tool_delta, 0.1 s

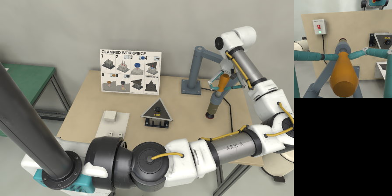R 349 683 639, -1 100 0, -76 -1 65, 25, tips 0 -18 165, 18 11 166, -16 10 165. Base. Camera 1016, -1 75 66, 100 1 0

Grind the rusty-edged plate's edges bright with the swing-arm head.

R500500498501500500485t500515491i480488488m519489489 B500500500
